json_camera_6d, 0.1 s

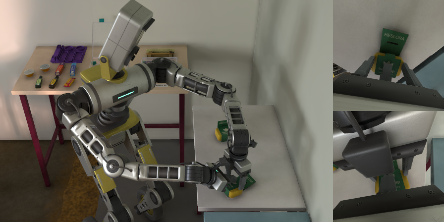R 254 260 1573, 76 19 62, 46 53 -72, 0. L 262 262 1578, 1 80 60, 46 53 -71, 76. Base. Camera 1992, -2 -80 -60
{"right": {"position": [0.254, 0.260, 1.573], "rotation": [0.461, -0.830, -0.314, 0.460, 0.526, -0.715], "gripper": 0.000}, "left": {"position": [0.262, 0.262, 1.578], "rotation": [0.889, -0.278, 0.365, 0.459, 0.528, -0.715], "gripper": 0.076}, "base": [0.000, 0.000, 0.000]}

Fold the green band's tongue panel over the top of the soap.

{"right": {"position": [0.253, 0.264, 1.574], "rotation": [0.467, -0.828, -0.311, 0.459, 0.528, -0.715], "gripper": 0.000}, "left": {"position": [0.262, 0.263, 1.579], "rotation": [0.890, -0.277, 0.361, 0.456, 0.529, -0.716], "gripper": 0.076}, "base": [0.000, 0.000, 0.000]}
